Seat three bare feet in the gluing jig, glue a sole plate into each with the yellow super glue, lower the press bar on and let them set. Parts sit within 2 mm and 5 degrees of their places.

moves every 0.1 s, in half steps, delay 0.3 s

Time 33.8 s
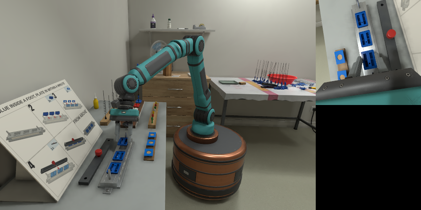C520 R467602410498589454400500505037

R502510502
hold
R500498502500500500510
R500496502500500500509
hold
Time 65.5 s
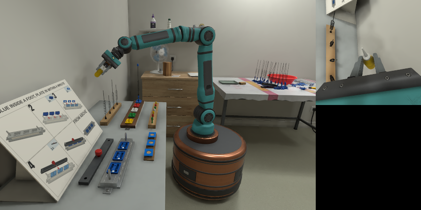C520 R414550523441565452428431493029

R460602547455522445500
R463626511460524447500
R466636484466524452500
R471634466473522460500
R477626459477520467500
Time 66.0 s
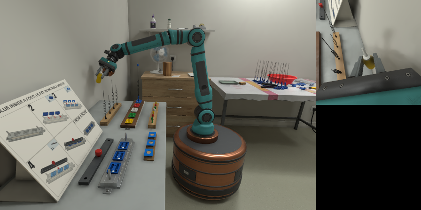C520 R406564542459564435409464521029

R484612459483518474500
R488594464487514482500
R493578473492510486500
R495560483494506492500
R498536492
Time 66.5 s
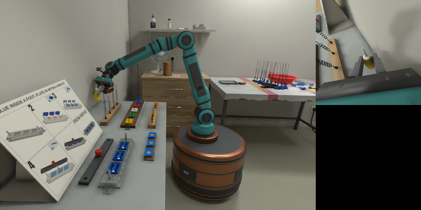C520 R400591535466561429408494539029

R501516497
hold
hold
hold
hold
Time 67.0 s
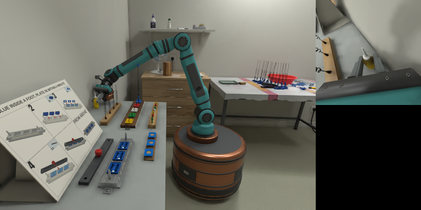C520 R399601532466560428410500543029

R502500499
R502502499498500501521
hold
hold
hold
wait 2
